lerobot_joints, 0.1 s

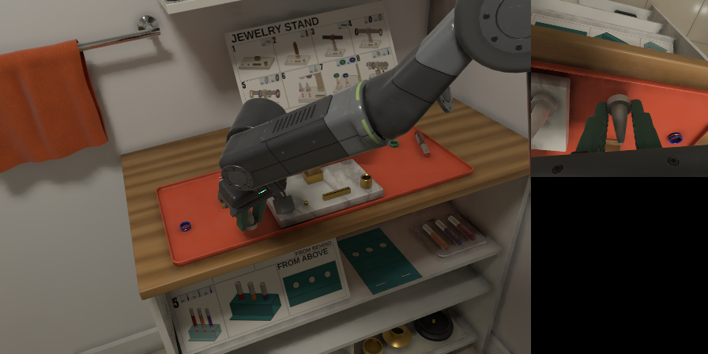R joints -74 31 87 -12 47 37, 301 499 46, 22 23 -95, -70 71 0, 24. Torso joints 253. Base. Camera -316 320 569, 81 18 -56, 15 -98 -11
{"j1.pos": -74.4, "j2.pos": 31.0, "j3.pos": 86.6, "j4.pos": -12.3, "j5.pos": 46.5, "j6.pos": 36.9, "grip.pos": 22, "t1.pos": 252.9, "forward.pos": 0.0, "left.pos": 0.0, "turn_left.pos": 0.0}

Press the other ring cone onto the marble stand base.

{"j1.pos": -72.6, "j2.pos": 25.1, "j3.pos": 87.8, "j4.pos": -8.2, "j5.pos": 49.8, "j6.pos": 25.2, "grip.pos": 14, "t1.pos": 252.8, "forward.pos": -0.1, "left.pos": 0.0, "turn_left.pos": 0.0}
